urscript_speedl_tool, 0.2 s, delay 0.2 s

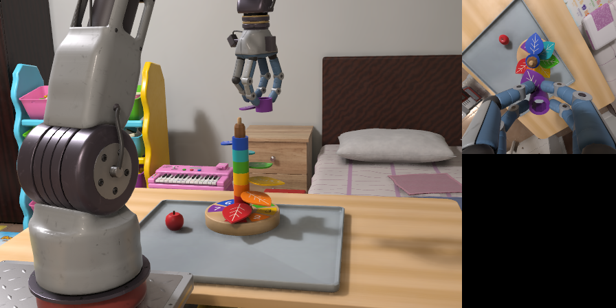R 54 192 1256, 1 100 1, 75 -1 67, 8, tips 18 -14 144, 18 11 143, -18 23 147, -18 -24 146. Base. Camera 504, -1 25 97, 100 3 0

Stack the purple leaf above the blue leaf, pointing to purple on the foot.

speedl(in_tool([0.107, -0.009, 0.019, 0.01, -0.01, -0.30]), a=5)
rq_move(239)
set_thumb([0.000, 0.000, 0.000])
set_index([0.000, 0.000, 0.000])
set_middle([0.000, 0.000, 0.000])
set_ring([0.000, 0.000, 0.000])
set_base([0.000, 0.000, 0.00])
